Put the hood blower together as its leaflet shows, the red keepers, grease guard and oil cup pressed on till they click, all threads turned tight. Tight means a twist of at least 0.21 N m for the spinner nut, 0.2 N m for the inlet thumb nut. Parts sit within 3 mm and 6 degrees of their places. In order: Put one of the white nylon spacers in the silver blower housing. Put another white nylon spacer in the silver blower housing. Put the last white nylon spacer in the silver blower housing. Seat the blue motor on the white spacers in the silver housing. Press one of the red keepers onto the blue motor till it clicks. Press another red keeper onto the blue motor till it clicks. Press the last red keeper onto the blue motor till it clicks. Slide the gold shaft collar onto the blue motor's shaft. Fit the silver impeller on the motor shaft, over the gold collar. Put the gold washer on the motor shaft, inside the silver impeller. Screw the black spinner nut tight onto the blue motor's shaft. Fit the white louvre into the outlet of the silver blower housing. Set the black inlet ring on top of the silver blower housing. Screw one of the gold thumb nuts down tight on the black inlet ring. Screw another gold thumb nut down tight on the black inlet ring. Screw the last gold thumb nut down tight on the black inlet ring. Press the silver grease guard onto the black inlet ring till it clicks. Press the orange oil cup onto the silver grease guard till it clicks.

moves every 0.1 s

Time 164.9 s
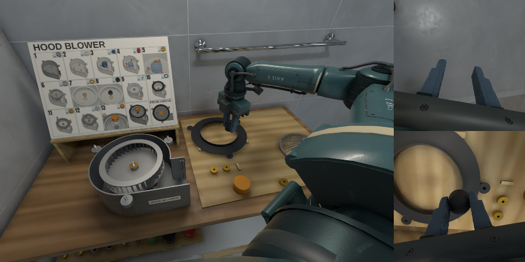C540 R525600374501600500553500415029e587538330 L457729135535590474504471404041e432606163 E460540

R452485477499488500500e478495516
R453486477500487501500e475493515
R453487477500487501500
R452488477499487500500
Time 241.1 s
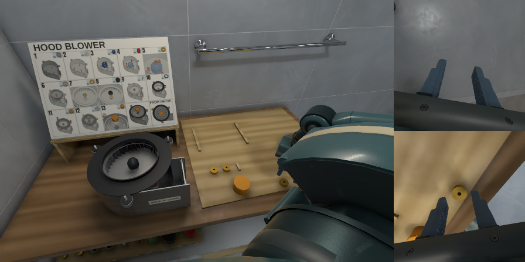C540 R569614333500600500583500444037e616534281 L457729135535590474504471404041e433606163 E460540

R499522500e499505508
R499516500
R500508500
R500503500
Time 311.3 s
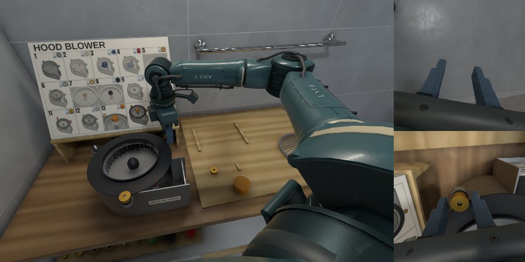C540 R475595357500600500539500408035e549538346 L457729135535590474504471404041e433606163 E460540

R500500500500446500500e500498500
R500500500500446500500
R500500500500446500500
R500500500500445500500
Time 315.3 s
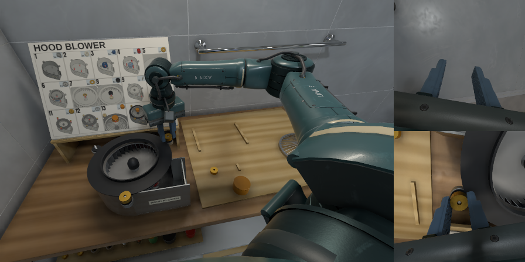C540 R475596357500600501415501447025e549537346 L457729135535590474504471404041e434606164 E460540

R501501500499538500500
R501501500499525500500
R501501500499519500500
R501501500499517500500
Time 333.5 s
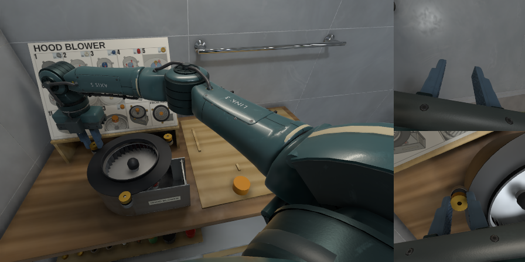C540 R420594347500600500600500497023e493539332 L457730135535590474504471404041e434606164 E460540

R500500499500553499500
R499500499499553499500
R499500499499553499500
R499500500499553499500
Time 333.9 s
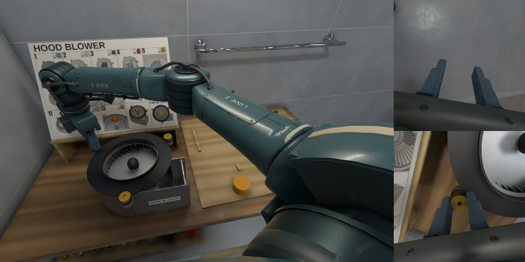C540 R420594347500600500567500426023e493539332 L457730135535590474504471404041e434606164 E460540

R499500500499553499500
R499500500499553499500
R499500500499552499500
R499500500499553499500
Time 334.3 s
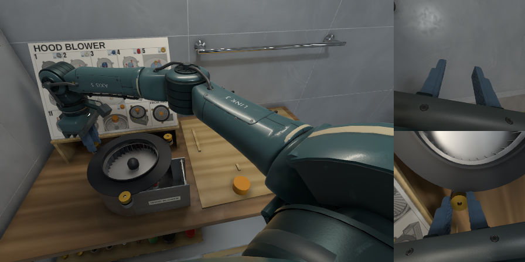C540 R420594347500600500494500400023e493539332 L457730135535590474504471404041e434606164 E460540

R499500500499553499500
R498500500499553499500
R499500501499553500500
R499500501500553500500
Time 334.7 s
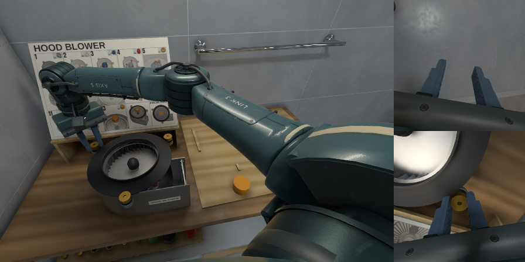C540 R420594347500600500424500435023e493539332 L457730135535590474504471404041e434606164 E460540

R499500501500553499500
R499500501500553500500
R499500501500553499500
R499500501499554499500
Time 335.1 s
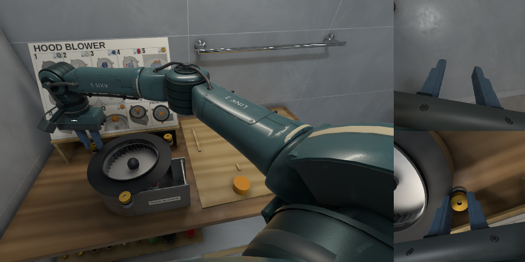C540 R420594347500600500400500509023e493539332 L457730135535590474504471404041e434606164 E460540

R499500501500553499500
R500500501500552499500
R500500501500553499500
R500500501499553499500
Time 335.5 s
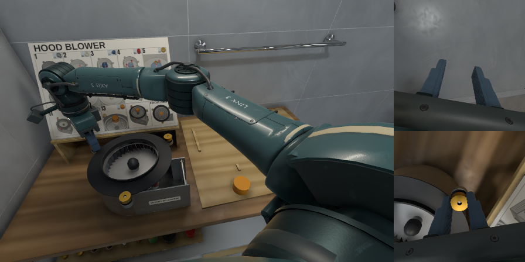C540 R420595347499600500437499577023e494539332 L457730135535590474504471404041e434606164 E460540

R500500501499553499500
R500500501499550499500
R500500501499531499500
hold
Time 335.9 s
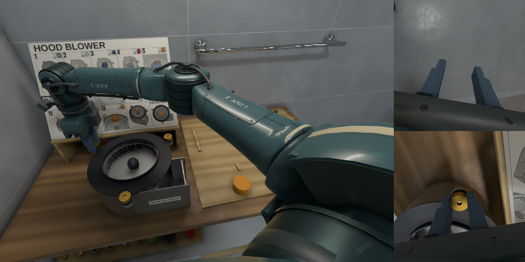C540 R420595347500600501488499599023e493539332 L457730135535590474504471404041e434606164 E460540

hold
hold
R500500500499495500512
R500500500500486500500
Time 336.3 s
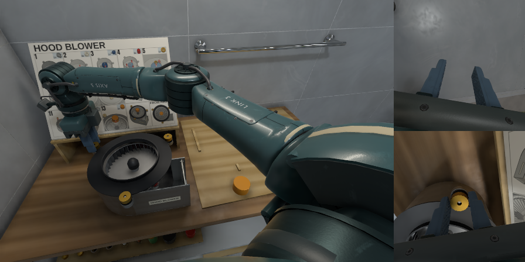C540 R420594347500600500483500599033e494539332 L457730135535590474504471404041e434606164 E460540

R500501500500470500500
R500500500500455500500
R500500500500447500500
R500500500500446501500
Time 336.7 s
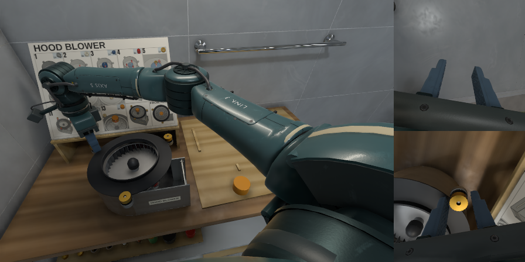C540 R420595347500600500425500566035e493539332 L457730135535590474504471404041e434606164 E460540

R500500500500446501500
R501500500500446501500
R500500500501446501500
R500500500501446501500
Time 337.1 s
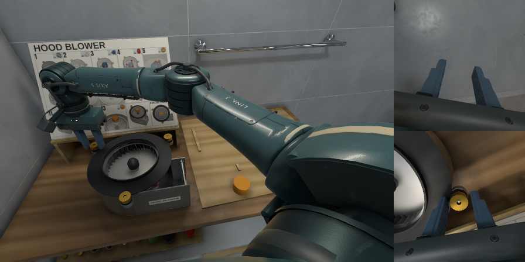C540 R420595347500600500400500491035e494539332 L457730135535590474504471404041e434606164 E460540

R500500500500446500500
R500500500500446500500
R500500500500446501500
R500500500501446501500
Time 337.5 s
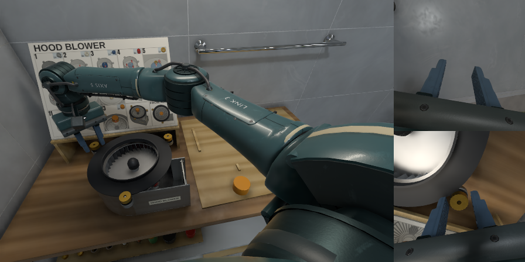C540 R420595347500600500438500422035e493539331 L457730135535590474504471404041e434606164 E460540

R500500500501446501500
R500500500500446501500
R500500500500446501500
R500500500500446501500
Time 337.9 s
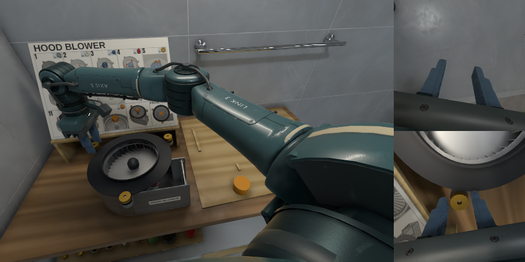C540 R420595347500600500515500401035e493539332 L457730135535590474504471404041e434606164 E460540

R500500500500447500500
R500500500500446500500
R500500500501446501500
R500500500501446501500
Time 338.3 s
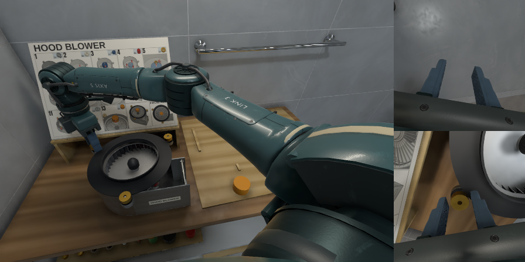C540 R420595347500600500582500443035e493539332 L457730135535590474504471404041e434606164 E460540

R500500500500447501500
R500500500500447501500
R500500500500446500500
R500500500500446500500
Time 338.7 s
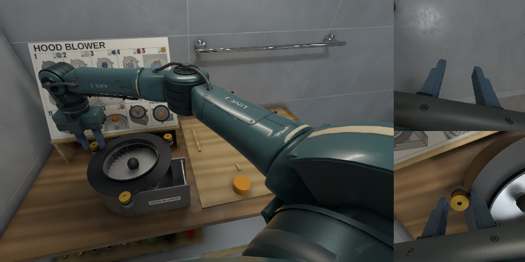C540 R420595347500600500598500520035e493539332 L457730135535590474504471404041e434606164 E460540

R500500500500446501500
R500500500500446501500
R500500500501446501500
R500500500501450501500
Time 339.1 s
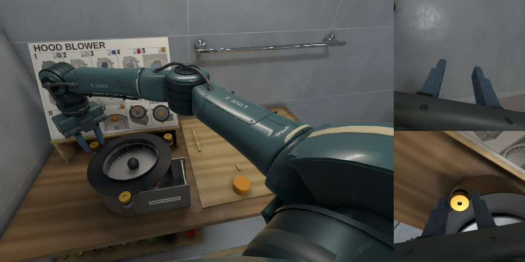C540 R420595347500600500561500579035e493539332 L457730135535590474504471404041e434606164 E460540

R500500500500469500500
R500500500500489500500
hold
hold
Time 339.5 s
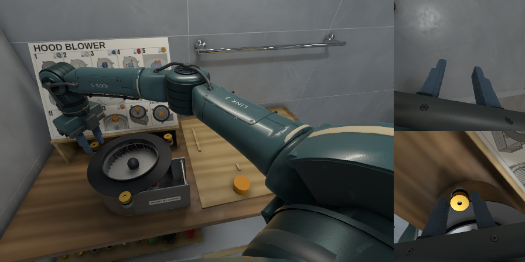C540 R420595347500600500536500593035e494539332 L457730135535590474504471404041e434606164 E460540

R500500500500512500479
R500500500500524499500
R500500500500537499500
R500500500499547499500
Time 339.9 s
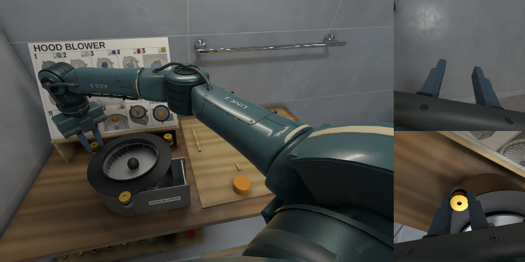C540 R420595347500600500572500570024e493539332 L457730135535590474504471404041e434606164 E460540

R500500500499552500500
R500500500500553500500
R500500500500553499500
R500500500500553499500
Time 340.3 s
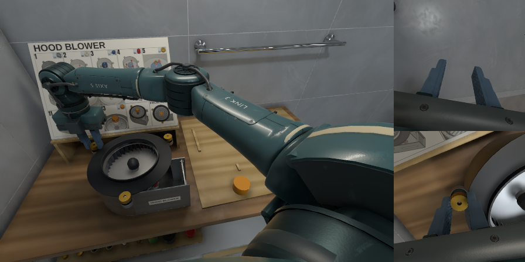C540 R420595347500600500600500497024e493539332 L457730135535590474504471404041e434606164 E460540

R499500500500553499500
R499500500500553500500
R499500500500553500500
R499500500500553500500
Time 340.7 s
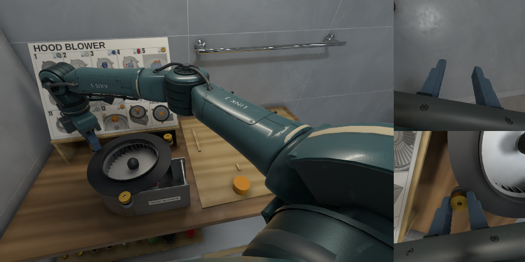C540 R420595347500600500574500433023e493539332 L457730135535590474504471404041e434606164 E460540

R499500500500553499500
R499500500499553499500
R499500500499553500500
R499500500499553500500
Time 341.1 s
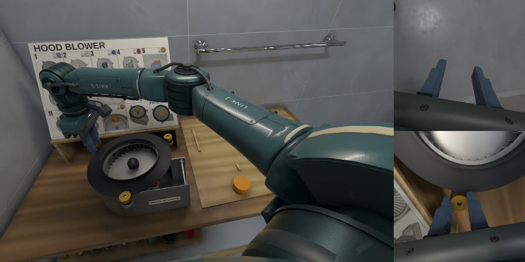C540 R420595347500600500494500400023e493539332 L457730135535590474504471404041e434606164 E460540

R499500500499553499500
R499500500499553499500
R499500500499553500500
R499500501499553500500
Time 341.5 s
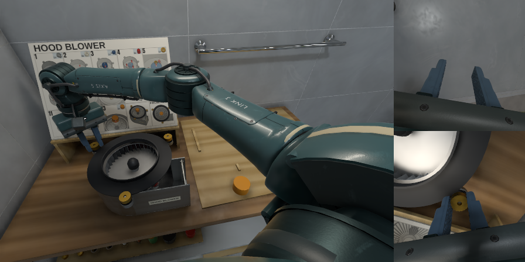C540 R420595347500600500431500428023e494539332 L457730135535590474504471404041e434606164 E460540

R499500501499553500500
R499500501499553500500
R499500501500553499500
R499500501500554499500
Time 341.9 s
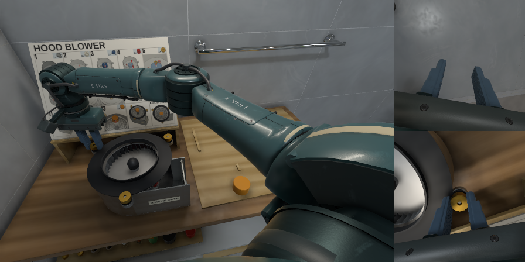C540 R420595347500600500400500509023e493539332 L457730135535590474504471404041e434606164 E460540

R499500501500553499500
R500500501500552499500
R500500501499553499500
R500500501499553499500
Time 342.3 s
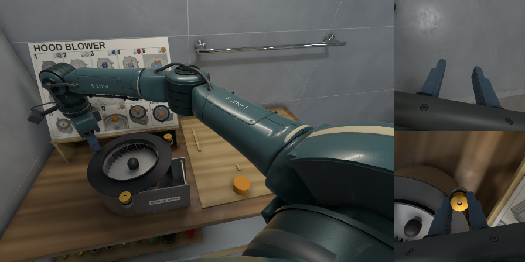C540 R420595347500600500437500578023e494539332 L457730135535590474504471404041e434606164 E460540

R500500501499553499500
R500500501499549499500e499496499
R500500501499531499500
hold
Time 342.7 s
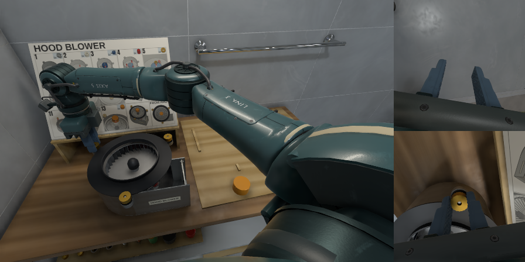C540 R420595347499600500489499599023e494538332 L457730135535590474504471404041e434606164 E460540

hold
hold
R500500500500495500512
R500500500500486500500
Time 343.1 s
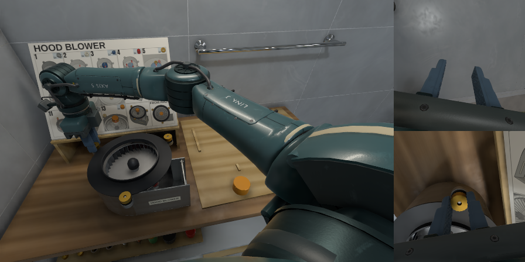C540 R420595347499600501484499599027e494538332 L457730135535590474504471404041e434606164 E460540

R500500500500469500500
R500500500500454500500
R500500500500447500500
R500500500500446500500
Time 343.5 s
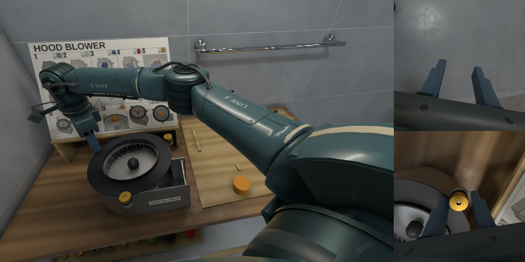C540 R420595347500600500426500567035e493538332 L457730135535590474504471404041e434606164 E460540

R500500500500446501500
R500501500500446501500
R500501500501446501500
R500500500501446501500
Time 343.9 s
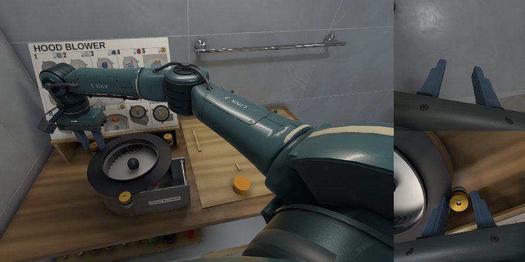C540 R420595347500600500400500492035e493539332 L457730135535590474504471404041e434606164 E460540

R500499500500446501500
R500499500500446501500
R500500500501446501500
R500501500501446501500
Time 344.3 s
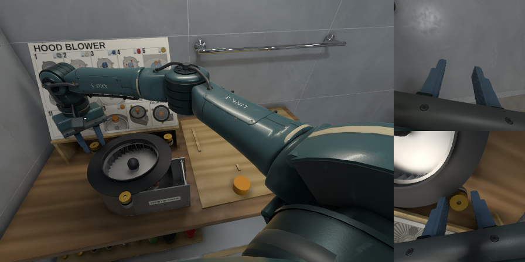C540 R420595347500600500438500422035e493539332 L457730135535590474504471404041e434607164 E460540

R500500500500446500500
R500500500500446500500
R500500500500446501500
R500500500500446501500
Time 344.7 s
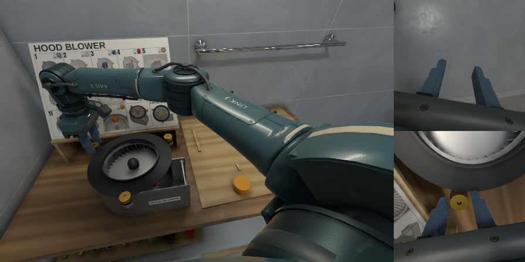C540 R420595347500600500504500400035e493539332 L457730135535590474504471404041e434606164 E460540

R500500500500446501500
R500500500501446501500
R500500500501446501500
R500500500500446501500
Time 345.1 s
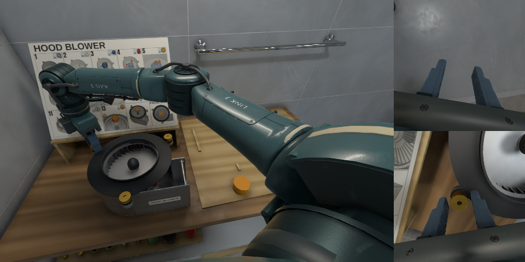C540 R420595347500600500582500443035e493539332 L457730135535590474504471404041e434606164 E460540

R500500500500446500500
R500500501500447500500
R500500500500446501500
R500500500500446501500
